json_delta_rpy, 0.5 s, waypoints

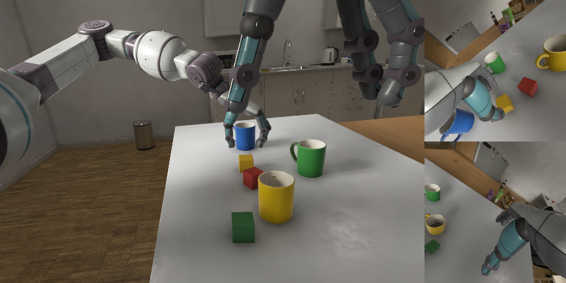R 709 -140 331, 0 0 -100, 100 0 0, 119, tips 21 -14 152, 30 130 154, 6 130 155. L 750 341 99, -1 0 -100, -99 12 0, 66, tips 21 -14 153, 29 -101 155, 6 -101 154. Camera 594 -373 373, 7 94 -35, 99 -9 -7

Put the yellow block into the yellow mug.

{"right": {"position": {"x": -0.1, "y": 0.2, "z": 0.1}, "thumb": {"thumb_x": -0.1, "thumb_y": 0.0, "thumb_z": 0.0}}, "left": {"position": {"x": 0.9, "y": -0.7, "z": -24.8}, "rotation": {"roll": -0.2, "pitch": 0.0, "yaw": -0.6}, "grip": 0.46, "thumb": {"thumb_x": 0.0, "thumb_y": -6.2, "thumb_z": 0.0}, "index": {"index_x": 0.0, "index_y": 5.4, "index_z": 0.0}, "middle": {"middle_x": 0.0, "middle_y": 5.4, "middle_z": 0.0}}}
